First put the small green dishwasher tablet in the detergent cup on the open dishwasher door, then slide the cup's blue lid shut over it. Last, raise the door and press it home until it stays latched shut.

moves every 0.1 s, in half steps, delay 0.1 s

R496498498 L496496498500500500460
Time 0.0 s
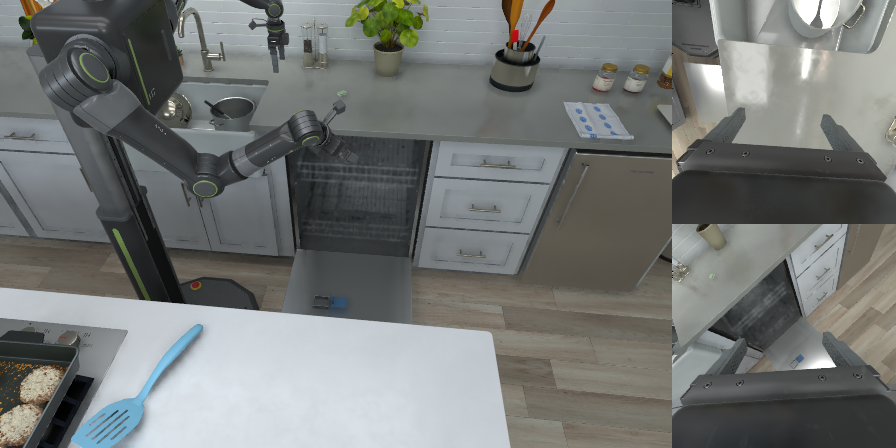C543 R505676520537567564572523434110e418671482 L446690685500600500511500599110e383598669

R501494492497502500500 L500496500503506500460
R509488484494504499500 L507496503508516501460
R514482478492506499500 L515494504512524504500
R518480473488506501500 L519494506515528504460
R520478469487508499500 L522494507515532504473
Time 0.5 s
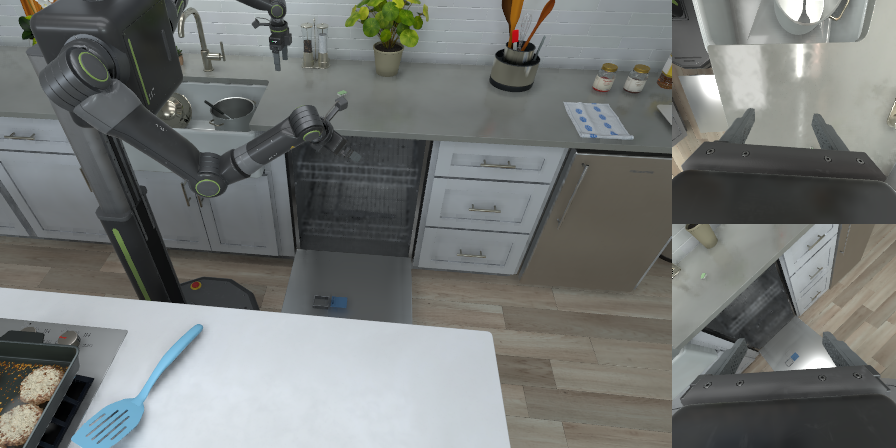C543 R507673517540570559569519431110e421670481 L449689686498600507525494597075e384602669

R522474465487510499500 L522494507515532504500
R521472463486510500500 L520494508517532503500
R524472464483508500500 L520494508517532503500
R524472464484508499500 L523494508517532503500
R524472464484510499500 L525492507517534503500
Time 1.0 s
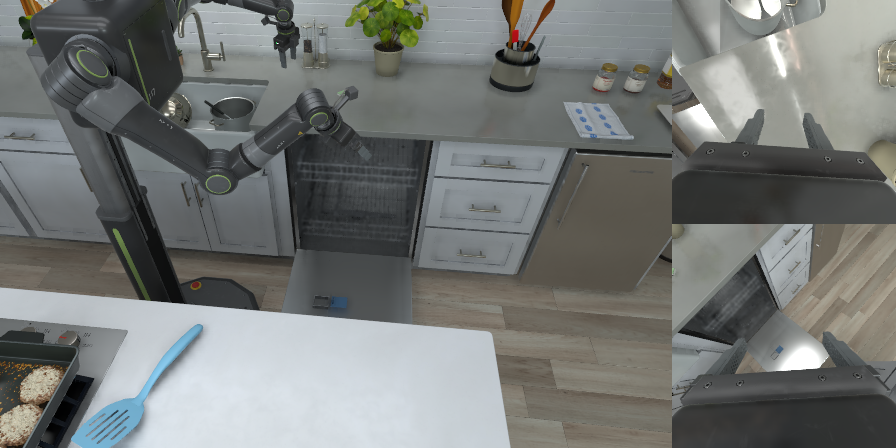C543 R514666508544578545563509423110e429665477 L456689689499598522554482582056e386612668

R522472462484510499500 L525494507515534504500
R522472462486510500500 L523494508516532506500
R522472462486510500500 L522494507518532505500
R522472462484510499500 L523492506517532503500
R522470462484510499500 L525492507517532503500
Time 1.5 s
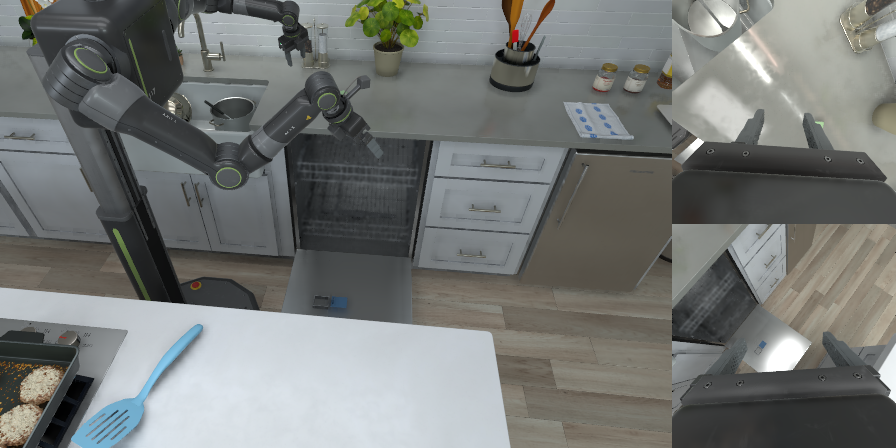C543 R522659498548583529556497417110e437658473 L463688692504593537578474557056e389620666

R521470463484510499500 L525494507517532503500
R521470463484510499500 L525492507517532503500
R522472462484510499500 L525492507515532504500
R522472462483508500500 L526494506515532504500
R522470462483508500500 L526492506517534503500
